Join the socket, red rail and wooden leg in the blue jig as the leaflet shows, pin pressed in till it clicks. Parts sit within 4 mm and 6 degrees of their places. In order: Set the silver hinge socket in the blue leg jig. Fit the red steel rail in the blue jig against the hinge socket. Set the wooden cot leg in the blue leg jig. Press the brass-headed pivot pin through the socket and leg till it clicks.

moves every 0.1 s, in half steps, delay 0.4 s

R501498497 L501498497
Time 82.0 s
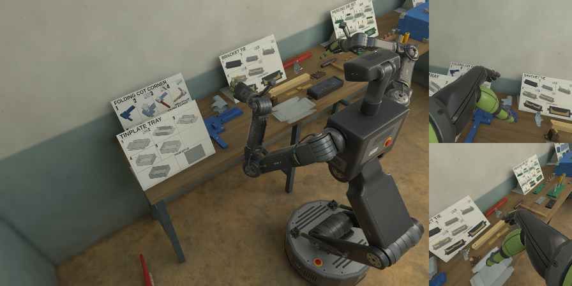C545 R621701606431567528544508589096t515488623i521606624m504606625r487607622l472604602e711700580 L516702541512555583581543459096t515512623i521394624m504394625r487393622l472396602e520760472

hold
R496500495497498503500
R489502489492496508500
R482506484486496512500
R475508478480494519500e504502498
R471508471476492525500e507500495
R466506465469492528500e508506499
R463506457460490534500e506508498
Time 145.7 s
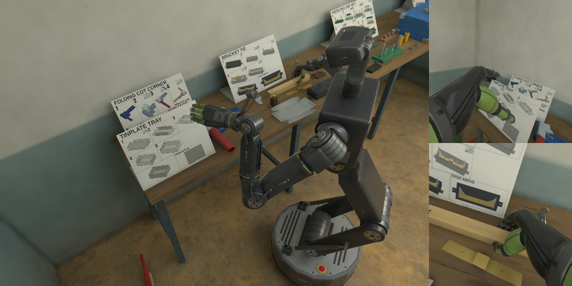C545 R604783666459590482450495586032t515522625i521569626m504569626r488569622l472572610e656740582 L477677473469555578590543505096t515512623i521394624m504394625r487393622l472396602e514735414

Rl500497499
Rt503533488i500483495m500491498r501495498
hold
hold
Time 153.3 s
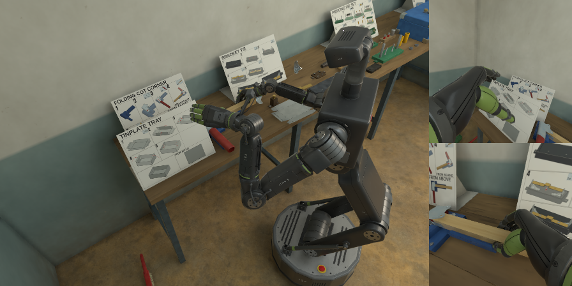C545 R510778606446579470443493582029t514524624i520568625m504568625r487567622l472566609e620756571 L477677473470555578590543505096t515512623i521394624m504394625r487393622l472396602e514735414

R501498497t499517496i501491498m500496499r500498500l500499500
Rt500501500i500499500m500499500r500499500l500501500
Rt500498500i500502500m500502500r500502500l500502500
Rt500496500i499504500m500504500r500504500l500504500
Rt500491500i500510500m500510500r500510500l500512500
Ri500510500r500510500l501511500
Rt501496500i501505500l501508500
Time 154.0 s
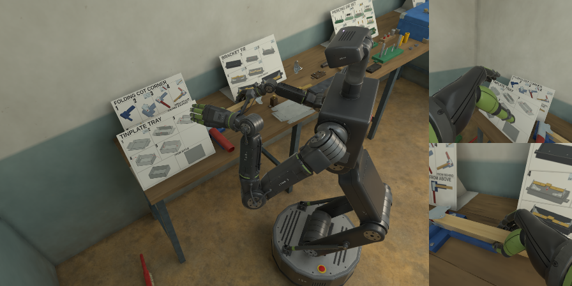C545 R510778605446579470444493582031t514522624i520569625m504569625r487568622l472567609e620756570 L477677473470555578590543505096t515512623i521394624m504394625r487393622l472396602e514735414

Ri501500500m500501500r500502500
hold
Rt500501500l500501500
R502494499t500506500i500495500m501495500r500494500l500495500
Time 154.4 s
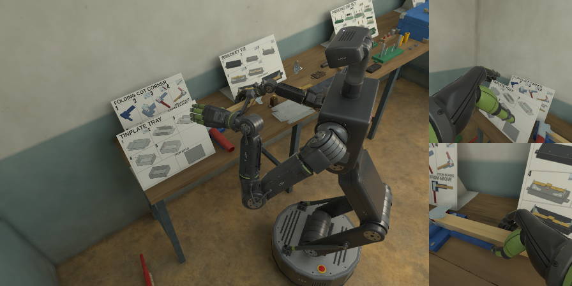C545 R510778605447579470443493582049t514514624i520580625m503578625r487578622l472579609e620756570 L477677472469555578590543505096t515512623i521394624m504394625r487393622l472396602e514735414

R507482501
R511466506t500505500i500495500m500495500
R521442509t500504500m500499500l500498500
R529424512503498497500t501514497i500492499m500496499l500499500
R543424515508492492500t500504499i500497499m500498499
R556438514512486486500t500497500i500501500m500499500
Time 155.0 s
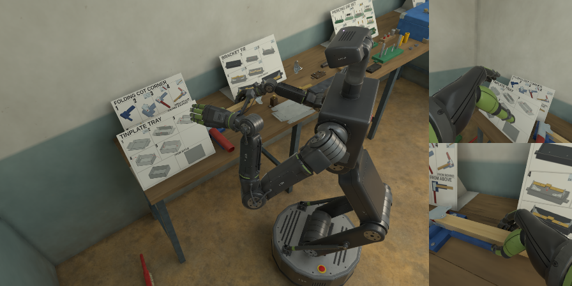C545 R510776605447579470443493582041t515519624i521575625m504575625r487575622l472577609e620756571 L477677473470555578590543505096t515512623i521394624m504394625r487393622l472396602e514735414

R566460512516482480500m500501501
R572476511519480479500
R574488512521480478500t500498501m500501500
R574494512521480478500
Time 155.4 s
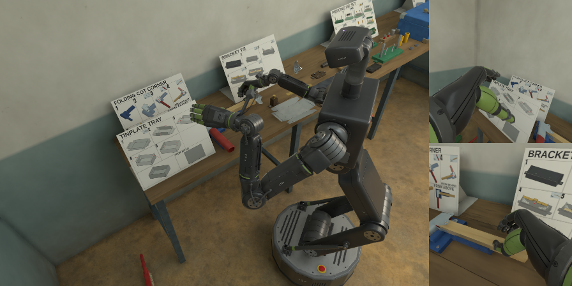C545 R516763608449581471442492581026t516529623i521568625m504571625r487573622l472575609e623752577 L477677473470555578590543505096t515512623i521394624m504394625r487393622l472396602e514735414

R572496511520480476500
R572500511520478476500
R572504511521478478500
R574510510521480478500
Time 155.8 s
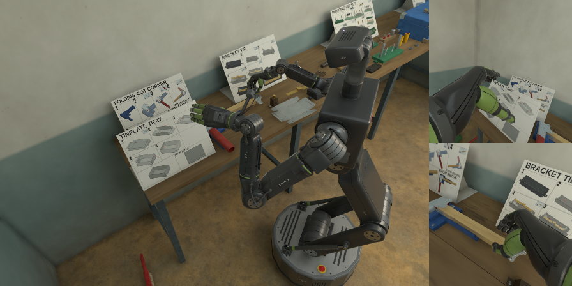C545 R532757611466591477430492571035t515522624i521572625m504572625r487573622l472575609e634744585 L477677473470555578590543505096t515512623i521394624m504394625r487393622l472396602e514735414

R569518510519482479500
R562524509516484480500
R545522505512486486500
R527518502507492491500
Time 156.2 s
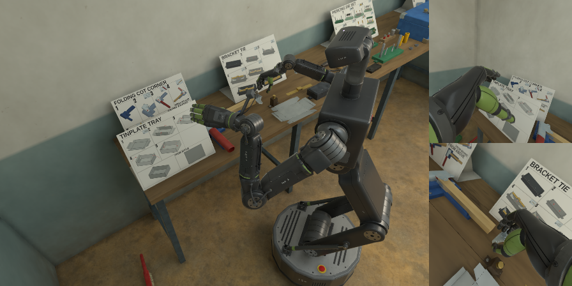C545 R548758615484598488419494558036t515521625i521572625m504573625r487573622l472575609e646736589 L477677473470555578590543505096t515512623i521394624m504394625r487393622l472396602e514735414

R513508499
hold
R502498499502500499500
hold
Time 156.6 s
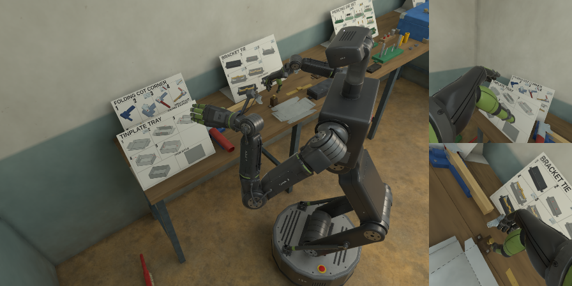C545 R561763617498600499412499547036t515521625i521572625m504573625r487573622l472575609e657730589 L477677473470555578590543505096t515512623i521394624m504394625r487393622l472396602e514735414

hold
hold
R498504496
R498512494
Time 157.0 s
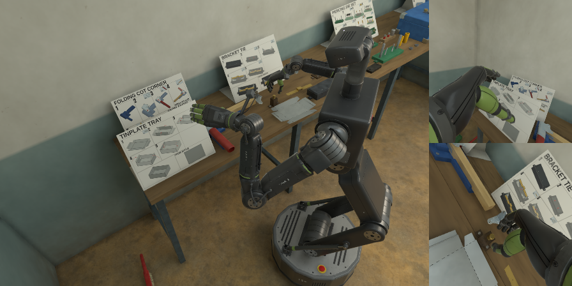C545 R563764617500600501411500546036t515521625i521572625m504573625r487573622l472575609e658729589 L477677473470555578590543505096t515512623i521394624m504394625r487393622l472396602e514735414

R497520493
R498524494
R498522496
R498516496
R500508496
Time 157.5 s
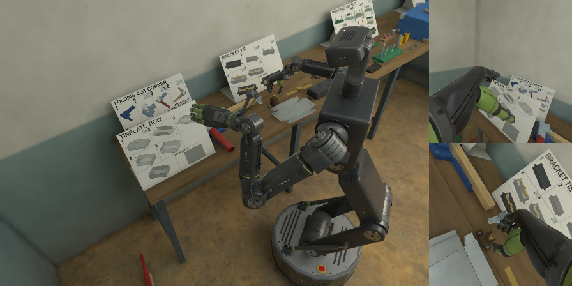C545 R563766617500600501411500546036t515521625i521572625m504573625r487573622l472575609e657730589 L477677473470555578590543505096t515512623i521394624m504394625r487393622l472396602e514735414

hold
hold
hold
Rt500506500i500495500m500495500r500494500l500495500
